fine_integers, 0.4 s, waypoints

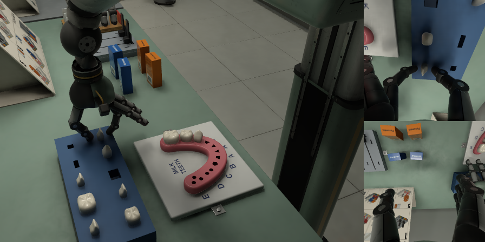R 442 -301 271, 0 0 -100, 0 100 0, 126, tips 0 -75 145, 23 74 147, 0 74 147, -23 74 147. L 522 -79 71, -1 0 -100, 100 -3 -1, 28, tips 0 24 145, 23 -103 129, 0 -22 147, -23 -102 129. Base. Camera 633 580 599, -35 -71 -61, -90 44 0
44191,-30103,27084,-11,-31400,-20,12610,0,-7532,14508,2303,7365,14673,0,7365,14673,-2303,7365,14673,52239,-7895,7134,-22508,-21812,130,2840,0,2405,14511,2303,-10253,12908,0,-2205,14661,-2303,-10243,12895,0,0,0

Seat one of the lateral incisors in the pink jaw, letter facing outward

44198,-30096,27084,-11,-31389,-15,12610,0,-7528,14510,2303,7360,14675,0,7360,14675,-2303,7360,14675,52172,-7813,6976,-22507,-21822,129,1766,0,1896,14510,2303,-10256,12895,0,-1705,14661,-2303,-10251,12886,19,-10,-2
